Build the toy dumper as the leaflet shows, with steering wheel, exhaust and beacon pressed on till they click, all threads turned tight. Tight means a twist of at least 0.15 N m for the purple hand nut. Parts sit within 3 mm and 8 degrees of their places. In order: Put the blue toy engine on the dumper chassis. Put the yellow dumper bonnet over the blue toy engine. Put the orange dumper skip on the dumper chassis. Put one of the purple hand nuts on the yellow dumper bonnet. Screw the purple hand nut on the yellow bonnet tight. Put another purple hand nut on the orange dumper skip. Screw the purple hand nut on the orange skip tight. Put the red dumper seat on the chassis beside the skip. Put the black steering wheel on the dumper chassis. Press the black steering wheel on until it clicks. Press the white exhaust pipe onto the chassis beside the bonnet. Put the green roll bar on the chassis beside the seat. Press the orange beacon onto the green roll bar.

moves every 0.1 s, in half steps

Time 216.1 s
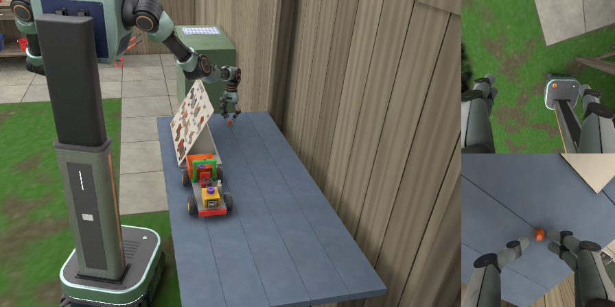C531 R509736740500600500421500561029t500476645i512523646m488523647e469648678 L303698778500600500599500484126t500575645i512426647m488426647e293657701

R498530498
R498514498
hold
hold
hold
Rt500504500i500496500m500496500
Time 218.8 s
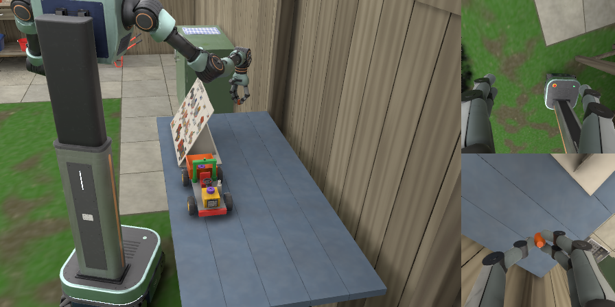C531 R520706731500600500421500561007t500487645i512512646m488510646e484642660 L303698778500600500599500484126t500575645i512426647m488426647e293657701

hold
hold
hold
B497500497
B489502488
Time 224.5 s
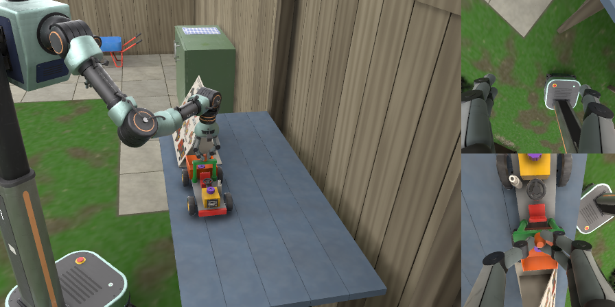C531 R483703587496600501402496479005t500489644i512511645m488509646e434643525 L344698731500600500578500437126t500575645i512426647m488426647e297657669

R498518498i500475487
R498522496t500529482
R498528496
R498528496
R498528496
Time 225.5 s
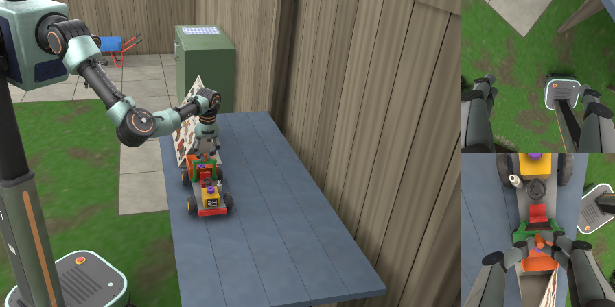C531 R483703587496600501402497479005t500488644i512511645m488509645e434644526 L343698732500600500578500437126t500575645i512426647m488426647e297657670

R499500494t500517492i500487495m500486494
R498496496t500515494i500489496m500488495
R496492496t500513494i500490496m500489495
R496490496t500512495i500490497m500490496
Rt500512495i500491497
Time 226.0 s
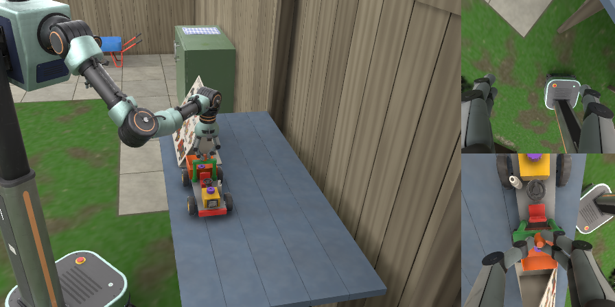C531 R483702586496600501402496479007t500487644i512512646m488510646e435643524 L344698731500600500578500437126t500575645i512426647m488426647e297657669

Rt500511496i500492497m500491497
R498498500
Rt500510496
Rm500491496
hold
Rt500505498i500496498m500496498
R498502500t500501500i500499500m500500501
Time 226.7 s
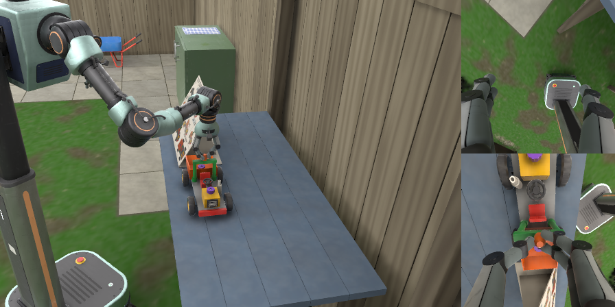C531 R483702586496600501402496479007t500487645i512512646m488510647e435643524 L344698731500600500578500437126t500575645i512426647m488426647e297657669

Rt500498500i500501500m500501500
Rt500497500i500503500m500503500
R494482501t500496500i500504500m500504500
R487458509t500495500i500505500m500508500
R467438527500500498500
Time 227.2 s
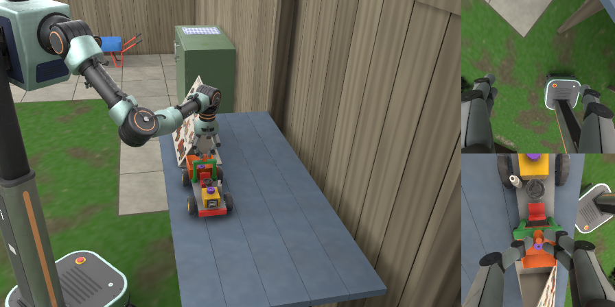C531 R482699587496600501402496479016t500483645i512517647m488515647e435642524 L344698731500600500578500437126t500575645i512426647m488426647e297657669

R443430553501500494500
R432438564499500494500m500502500
R438452558498500496500
R458470540
R480488516500500498500
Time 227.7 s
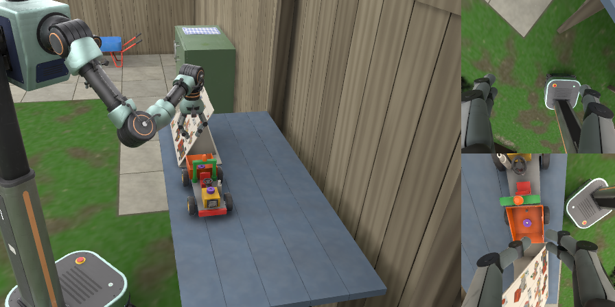C531 R469686600500600500402500480022t500480645i512519647m488519647e432650534 L344698732500600500578500437126t500575645i512426647m488426647e297657669

hold
hold
hold
hold
hold
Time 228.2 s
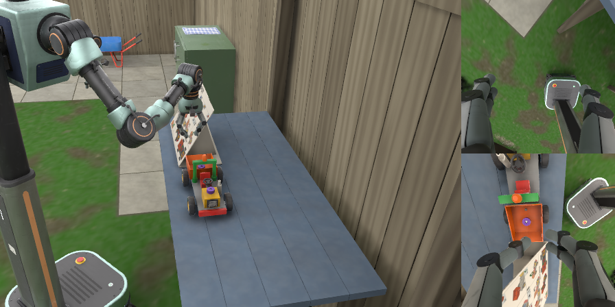C531 R469686601500600500402500480022t500480645i512519647m488519647e431650534 L344698731500600500578500437126t500575645i512426647m488426647e297657669

R498500502
hold
hold
hold
hold
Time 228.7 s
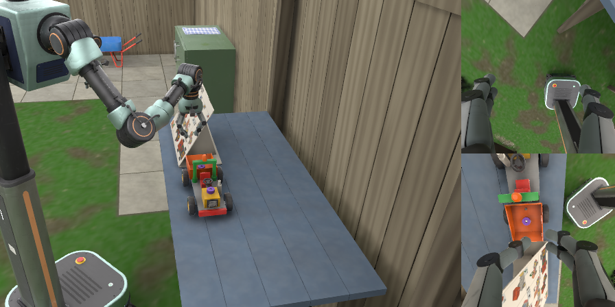C531 R469686601500600500402500479022t500480645i512519647m488519647e431650534 L344698731500600500578500437126t500575645i512426647m488426647e297657669

hold
hold
hold
hold
hold
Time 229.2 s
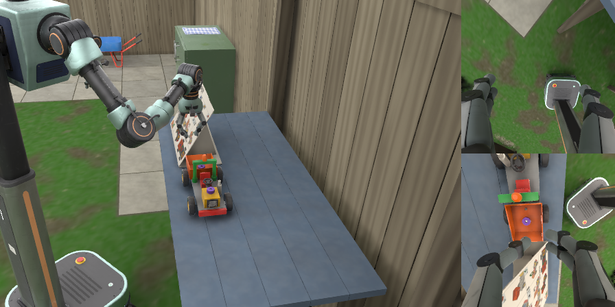C531 R469686601500600500402500479022t500480645i512519647m488519647e431650534 L344698731500600500578500437126t500575645i512426647m488426647e297657669

done
